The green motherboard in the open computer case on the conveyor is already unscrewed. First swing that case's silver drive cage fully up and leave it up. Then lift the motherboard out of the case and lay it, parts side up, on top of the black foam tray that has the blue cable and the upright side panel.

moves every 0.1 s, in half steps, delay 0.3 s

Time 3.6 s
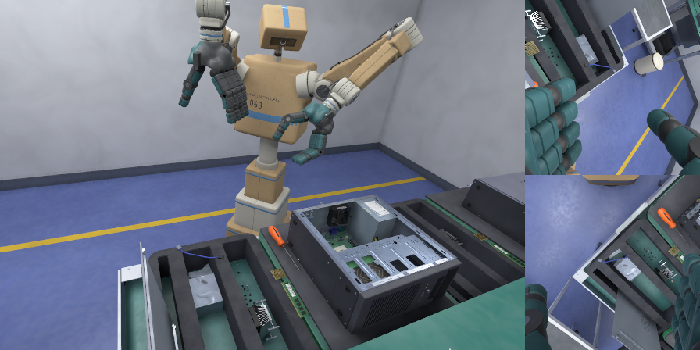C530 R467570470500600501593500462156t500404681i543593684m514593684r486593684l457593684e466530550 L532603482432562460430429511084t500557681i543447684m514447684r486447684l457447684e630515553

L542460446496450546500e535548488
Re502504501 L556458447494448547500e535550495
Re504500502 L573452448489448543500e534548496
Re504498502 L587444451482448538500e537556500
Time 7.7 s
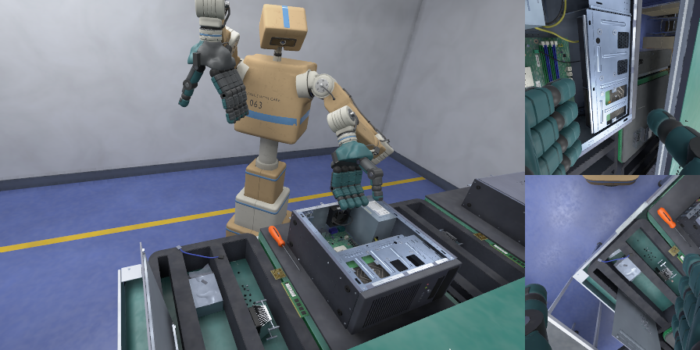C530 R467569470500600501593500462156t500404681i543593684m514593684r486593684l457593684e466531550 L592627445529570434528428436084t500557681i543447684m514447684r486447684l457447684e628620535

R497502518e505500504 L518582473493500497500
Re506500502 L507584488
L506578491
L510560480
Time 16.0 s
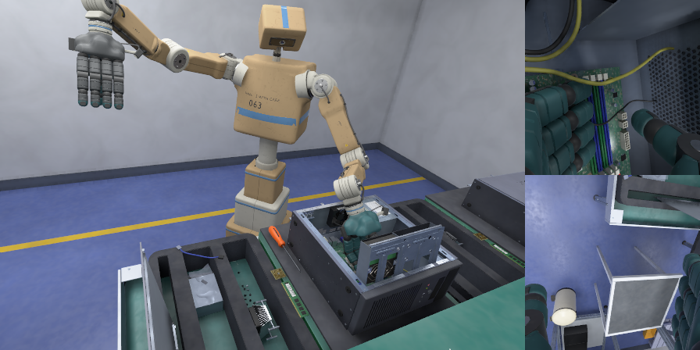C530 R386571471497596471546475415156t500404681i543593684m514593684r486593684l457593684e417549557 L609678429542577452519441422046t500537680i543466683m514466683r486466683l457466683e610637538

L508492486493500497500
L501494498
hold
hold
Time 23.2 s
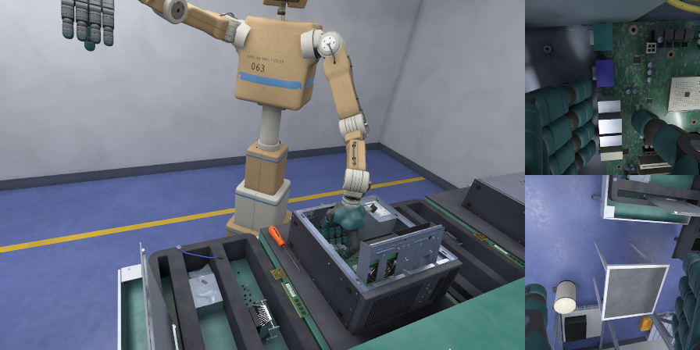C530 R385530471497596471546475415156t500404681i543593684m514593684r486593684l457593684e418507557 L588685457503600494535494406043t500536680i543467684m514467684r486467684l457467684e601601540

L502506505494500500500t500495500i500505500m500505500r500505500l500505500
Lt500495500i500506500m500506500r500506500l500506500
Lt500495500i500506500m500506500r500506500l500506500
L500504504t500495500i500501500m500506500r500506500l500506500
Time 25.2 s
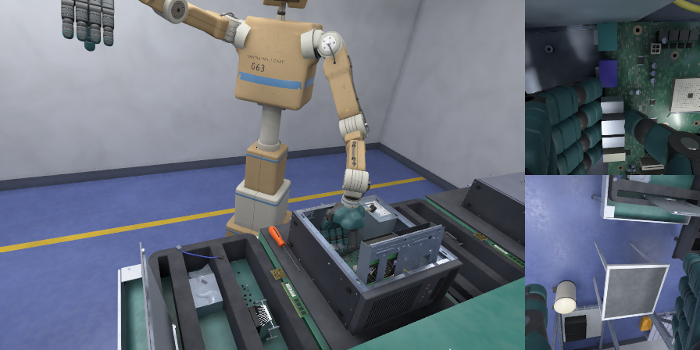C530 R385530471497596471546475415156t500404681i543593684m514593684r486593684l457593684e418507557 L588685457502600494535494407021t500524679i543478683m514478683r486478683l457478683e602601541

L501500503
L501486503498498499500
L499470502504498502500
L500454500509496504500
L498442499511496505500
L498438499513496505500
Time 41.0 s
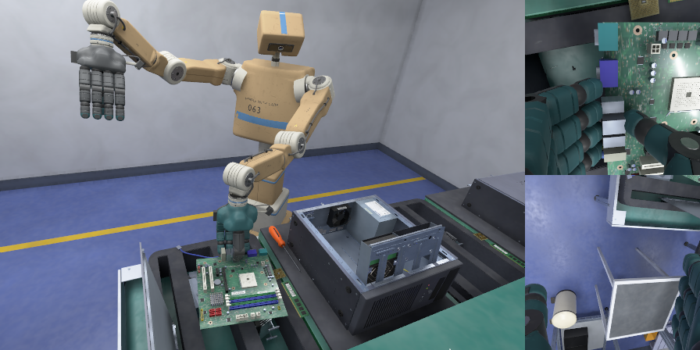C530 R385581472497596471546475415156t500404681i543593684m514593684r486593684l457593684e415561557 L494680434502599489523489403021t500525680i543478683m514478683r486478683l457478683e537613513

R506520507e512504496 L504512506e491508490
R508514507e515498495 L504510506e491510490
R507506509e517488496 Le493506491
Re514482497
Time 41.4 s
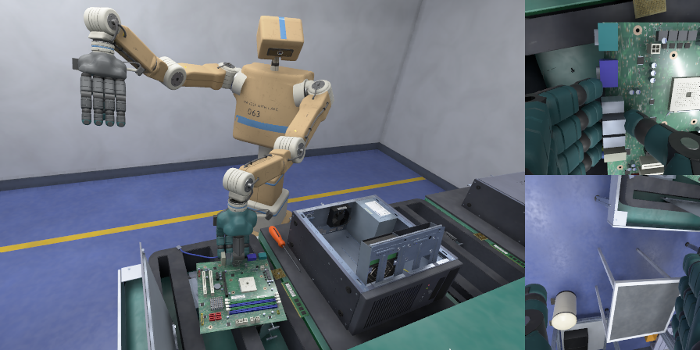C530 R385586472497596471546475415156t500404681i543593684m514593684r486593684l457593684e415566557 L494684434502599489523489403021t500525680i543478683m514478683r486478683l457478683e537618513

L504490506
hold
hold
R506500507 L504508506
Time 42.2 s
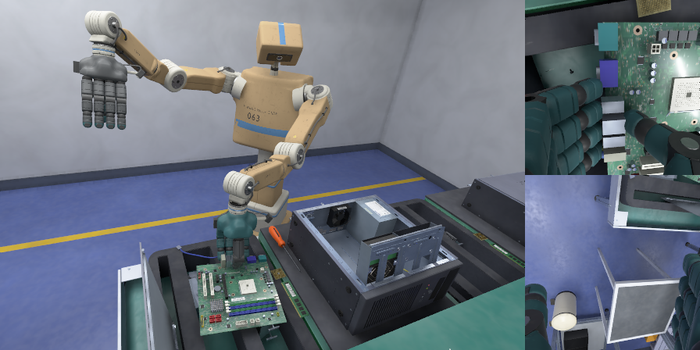C530 R385587472497596471546475415156t500404681i543593684m514593684r486593684l457593684e416567557 L494688434502599489523489403021t500525680i543478683m514478683r486478683l457478683e537623513

hold
hold
hold
L504498506500500500500t500483493i500506498m500506498r500506498l500506498
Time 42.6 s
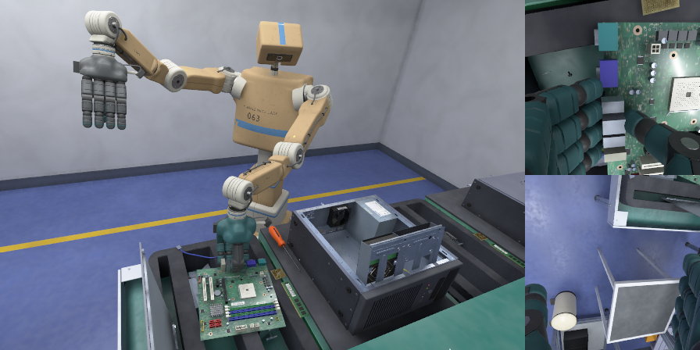C530 R385587472497596471546475415156t500404681i543593684m514593684r486593684l457593684e416567557 L494691434502599488523488403021t500525680i543478683m514478683r486478683l457478683e537623513

Lt500501500i500501500m500501500r500501500l500501500
L506496507i500499500m500499500r500499500l500499500
Lt500501500i500498500m500498500r500498500l500498500
Lt500501500i500497500m500497500r500497500l500497500
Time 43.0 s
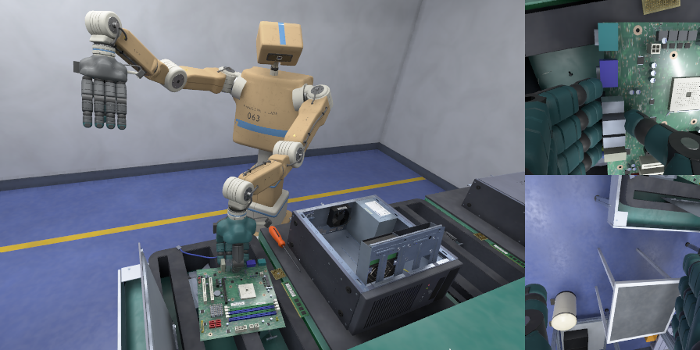C530 R385587472497596471546475415156t500404681i543593684m514593684r486593684l457593684e416567557 L494691434502599490523490403022t500526680i543478683m514478683r486478683l457478683e536620512

Lt500502500i500497500m500497500r500497500l500497500
Lt500506500i500494500m500494500r500493500l500494500
Lt500506500r500492500
Lt500504500r500492500
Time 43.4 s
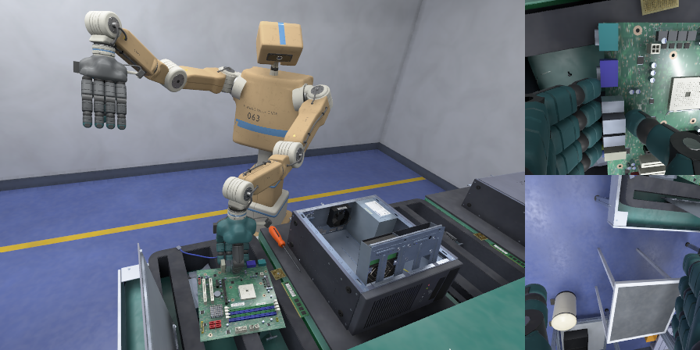C530 R385587472497596471546475415156t500404681i543593684m514593684r486593684l457593684e416567557 L494691433502599489523488403027t500528680i543476683m514476683r486476683l457476683e537622513

hold
Lr500495500
Lr500495500
L505484509
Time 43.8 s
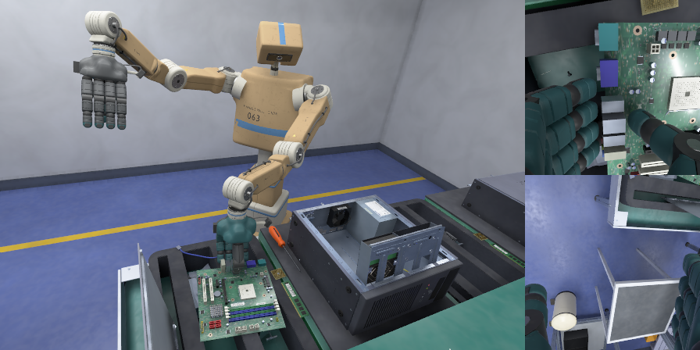C530 R385587472497596471546475415156t500404681i543593684m514593684r486593684l457593684e416567557 L494691433502599489523488403037t500533680i543471683m514471683r486471683l457471683e537622513

L507460509
L510432508497498503500r500499500
L515414510496492505500
L523414512495482507500r500500501
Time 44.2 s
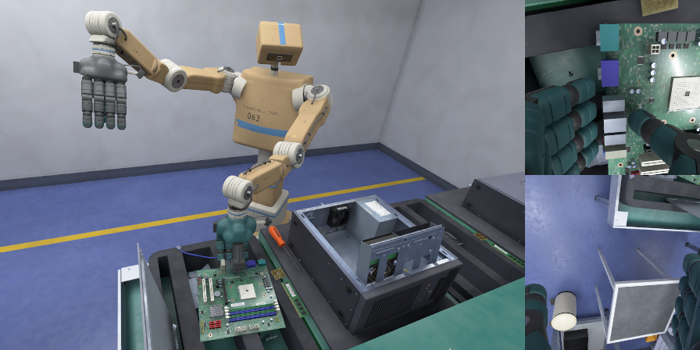C530 R385587472497596471546475415156t500404681i543593684m514593684r486593684l457593684e416567557 L494687434502599489523488403038t500533680i543470683m514470683r486470683l457470683e537623513

L530430510494472510500r500500501
L533448509493468512500r500500501
L533454509493466512500r500500501
L533454509492466514500r500499500
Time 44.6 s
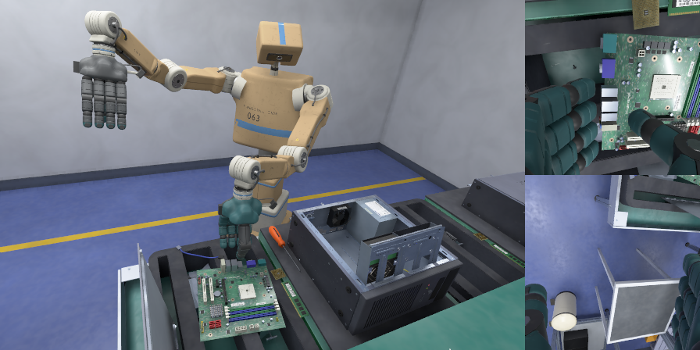C530 R385587472498596471546475415156t500404681i543593684m514593684r486593684l457593684e416567557 L498671435499599483536485408038t500533680i543470683m514470683r486470683l457470683e543628513

L532456511492468514500r500499500
L532456511492468514500r500499500
L530456510493468517500r500499500
L530458510493468517500r500499500
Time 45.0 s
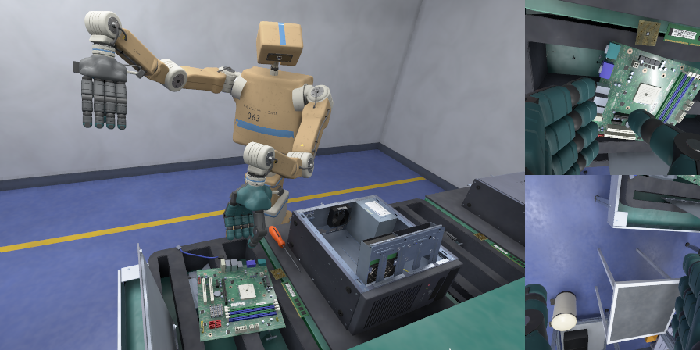C530 R385587472498596471546475415156t500404681i543593684m514593684r486593684l457593684e416567557 L504662437494597476559484421037t500533680i543470684m514470684r486470684l457470684e550634514

L531458508493468517500r500499500
L530458510492468519500r500499500
L530460510492470519500r500499500
L532462511494470519500r500499500
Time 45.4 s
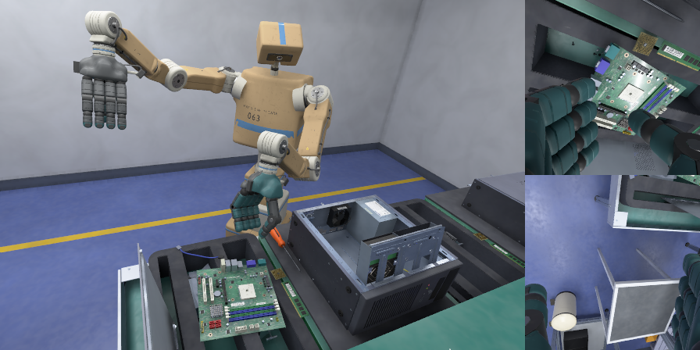C530 R385587472498596471546475415156t500404681i543593684m514593684r486593684l457593684e416567557 L510654438489594469576487436037t500533680i543470683m514470683r486470683l457470683e556637515

L539466511494470519500r500499500
L547472513495470517500r500499500
L556476516496468516500r500499500
L564482517498468516500r500499500
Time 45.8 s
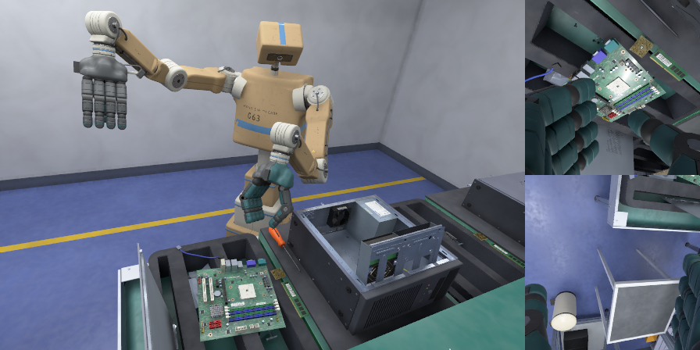C530 R385587472498596471546475415156t500404681i543593684m514593684r486593684l457593684e416567556 L517645440484590459591497459037t500533680i543470683m514470683r486470683l457470683e567640515

L573488521498468514500r500499500
L582492522501466513500r500499500
L585492524502464512500r500499500
L588494523503464508500r500499500
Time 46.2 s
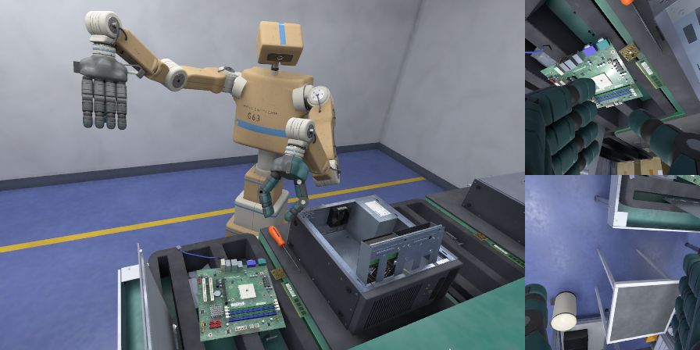C530 R385587472498596471546475415156t500404681i543593684m514593684r486593684l457593684e416567557 L531642443485587452598507482037t500533680i543470683m514470683r486470683l457470683e582642517

L588494523504464506500r500499500
L588494523502464505500r500499500
L587492525502464505500r500499500
L589492525503464503500r500499500
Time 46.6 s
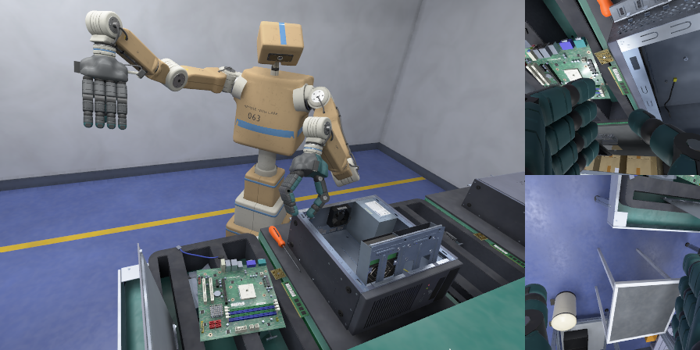C530 R386587472497596471546475415156t500404681i543593684m514593684r486593684l457593684e416567556 L549641448492586450599514509037t500533680i543470683m514470683r486470683l457470683e601639520

L587492525501464503500r500499500
L587492525501462503500r500499500
L587492525501462503500r500499500
L577492523502468501500r500499500
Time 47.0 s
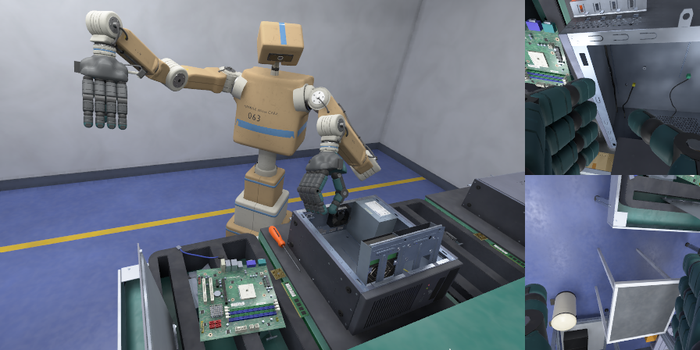C530 R386587472497596471546475415156t500404681i543593684m514593684r486593684l457593684e416567556 L568640453503586449592517535037t500533680i543470683m514470683r486470683l457470683e621630525

L559492520500476500500r500499500
L536494512501484498500r500499500
L515494506r500499500
Lr500499500
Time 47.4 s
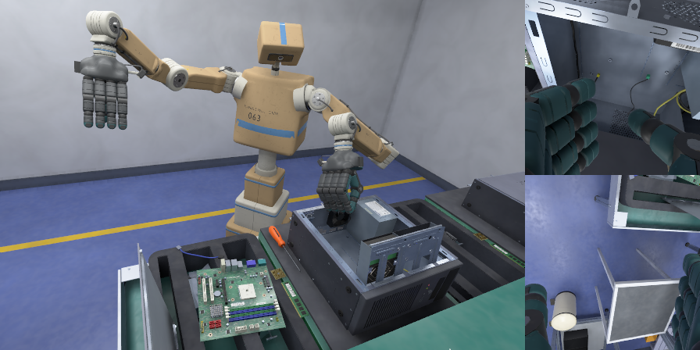C530 R386587472497596471546475415156t500404681i543593684m514593684r486593684l457593684e416567557 L584639457514586451581518555037t500533680i543470683m514470683r486470683l457470683e636619531

Lr500499500
R501498507 Lr500499500
Lr500499500
Lr500499500
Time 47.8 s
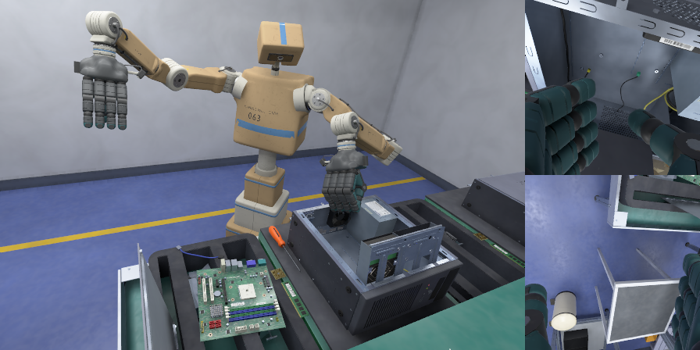C530 R386587471497596471546475415156t500404681i543593684m514593684r486593684l457593684e416567556 L586639457516586452580517558037t500533680i543470683m514470683r486470683l457470683e636618531

L503504497499498497500t500506500i500494500m500494500r500494500l500494500
L509518484500496496500t500511500i500489500m500489500r500489500l500489500
L517534468499494491500t500516500i500484500m500484500r500484500l500484500
L523548455501490487500t500519500i500482500m500482500r500482500l500482500
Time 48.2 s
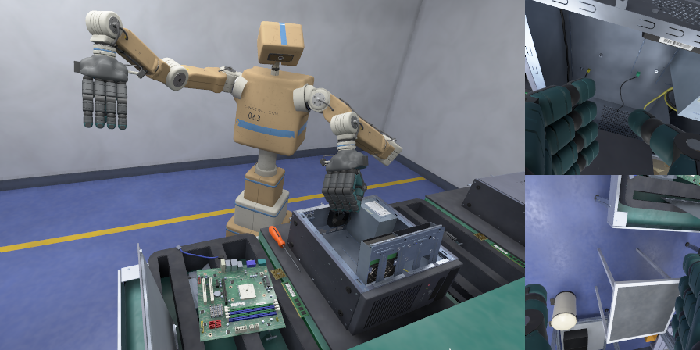C530 R386587471497596471546475415156t500404681i543593684m514593684r486593684l457593684e416566556 L586639457516586452580517558038t500533680i543470683m514470683r486470683l457470683e636618531

L526558448500488483500t500521500i500481500m500481500r500481500l500481500
L526562446501488481500t500522500i500481500m500481500r500481500l500481500
L526562446499488480500t500522500i500481500m500481500r500481500l500481500
L524560445499490482500t500520500i500483500m500483500r500483500l500483500
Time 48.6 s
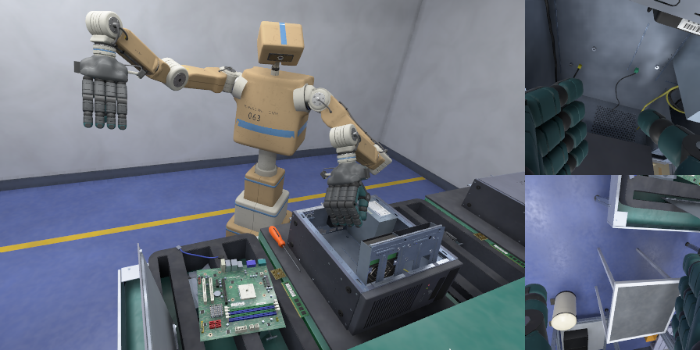C530 R386587471497596471546475415156t500404681i543593684m514593684r486593684l457593684e416566556 L591650447526585455577510564075t500550681i543450684m514450684r486450684l457450684e624633529

L518556445498492484500
L511550446496496488500
L503540456
L500526468495500496500
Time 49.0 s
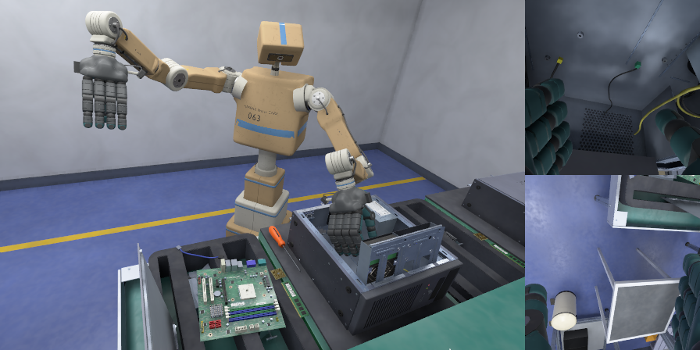C530 R386587471497596471546475415156t500404681i543593684m514593684r486593684l457593684e416567556 L597664435540582459572500570116t500572681i543430684m514430684r486430684l457430684e609643527

L499512480
L500502494
hold
hold
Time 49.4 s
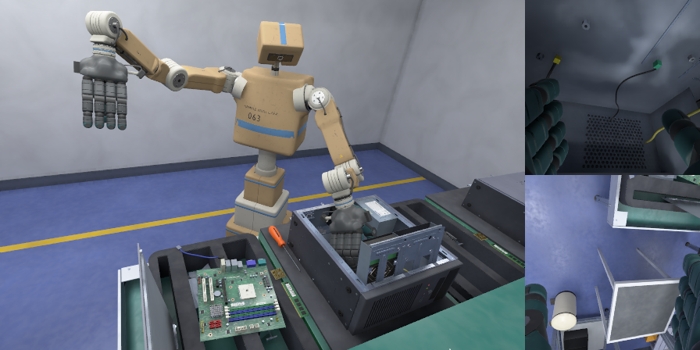C530 R386587471497596471546475415156t500404681i543593684m514593684r486593684l457593684e416567556 L597671427543580459571498570122t500575681i543428684m514428684r486428684l457428684e603645525

L500510494
L502524484
L503534482
L504532484
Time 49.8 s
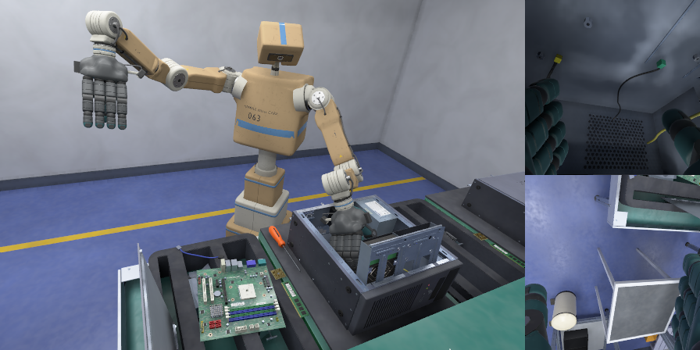C530 R386587472497596471546475415156t500404681i543593684m514593684r486593684l457593684e416567557 L597672426543580458571498570122t500575681i543428684m514428684r486428684l457428684e602645525

R501498509 L503528493
L499520502
L495510513501500503500
L491502522507500505500
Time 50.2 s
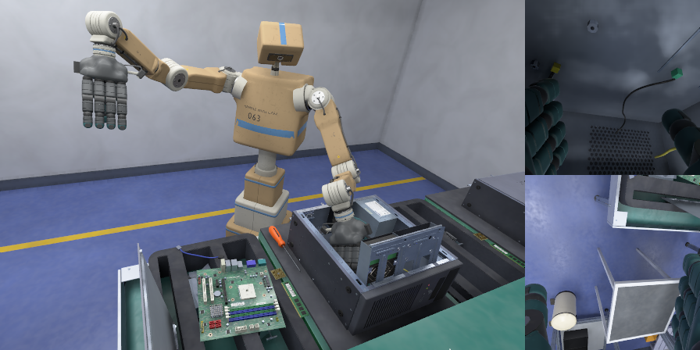C530 R386587471497596471546475415156t500404681i543593684m514593684r486593684l457593684e416566556 L598680422543580458571498570122t500575681i543428684m514428684r486428684l457428684e600646525

L489502526511498505500
L489502526511498505500
L487502527513498505500
L487502527513498505500
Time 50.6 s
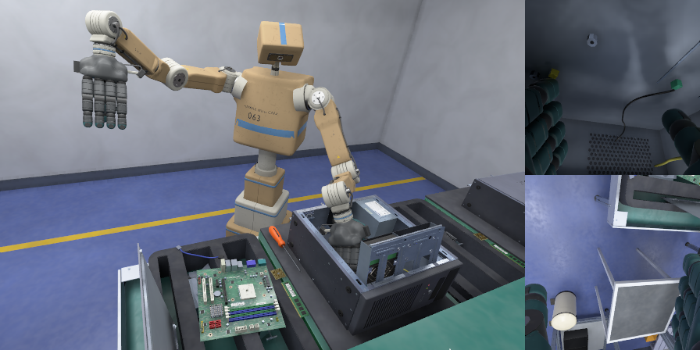C530 R386586471497596471546475415156t500404681i543593684m514593684r486593684l457593684e416566556 L597682425541582461571498571122t500575681i543427684m514427684r486427684l457427684e600646526

L487502527511498505500
L488498525511500505500
L493484517
L501466507502500501500
